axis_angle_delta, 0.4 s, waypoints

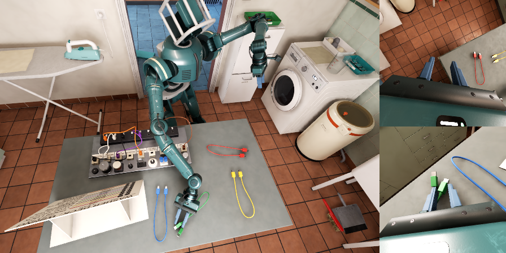R 642 -595 16, 32 -75 -58, -93 -38 -1, 26. L 483 169 303, 41 11 -91, 27 -96 1, 40. Base. Camera 710 -682 968, -36 44 -82, 71 70 6

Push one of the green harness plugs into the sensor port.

right position: 0.0 -1.0 -0.2; rotation: 0.02 0.86 -0.51 0.9; gripper: 2.6
left position: 0.1 -0.1 0.0; rotation: 0.76 0.65 0.04 0.1
base: 0.0 0.0 0.0
